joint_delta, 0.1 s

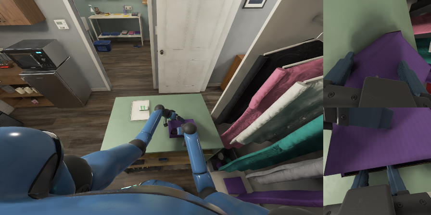R joints -21 3 106 -3 -86 6, 509 -59 984, 37 10 -92, 26 -97 0, 40. L joints -10 26 64 43 -72 -17, 621 -27 972, 19 -69 -70, -39 -71 59, 92. Torso joints 817. Base. Camera 105 15 1738, 63 13 -77, 20 -98 0

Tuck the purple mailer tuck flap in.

R502512486505477498500 L498500493498502487499 B500500500
